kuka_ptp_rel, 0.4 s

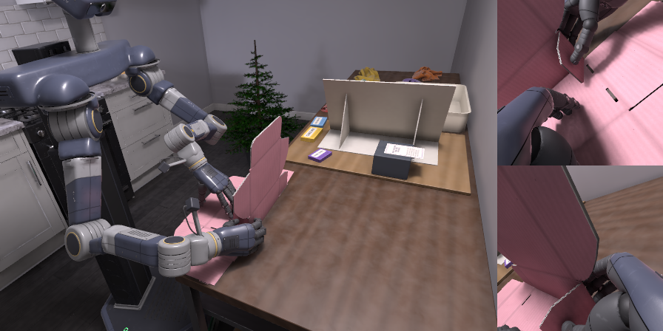R joints 73 29 -53 80 91 -74 -1, 499 -246 47, 1 91 -40, 100 -1 0, 37, tips 16 20 124, 21 73 126, 4 72 125, -12 72 121, -28 74 109. L joints -9 50 -72 93 17 -89 61, 389 -151 17, 0 0 -100, -91 41 0, 96, tips 15 13 123, 21 -106 124, 4 -107 126, -13 -107 122, -28 -104 102. Torso joints 565. Base. Camera 640 -879 587, -16 86 -49, 99 14 -8

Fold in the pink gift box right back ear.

R: PTP_REL {A1 -1.37, A2 0.85, A3 0.39, A4 -1.26, A5 0.48, A6 0.73, A7 -0.23}
R: GRIP(11.4)
R: SET_thumb({thumb_x 1.7, thumb_y 22.4, thumb_z -6.2})
R: SET_index({index_x -0.1, index_y -10.4, index_z -1.8})
R: SET_middle({middle_x -0.1, middle_y -2.8, middle_z -0.9})
R: SET_ring({ring_x 0.0, ring_y -2.9, ring_z 0.2})
R: SET_little({little_x 0.7, little_y -3.1, little_z 0.1})
L: SET_middle({middle_x 1.1, middle_y 0.1, middle_z -1.0})
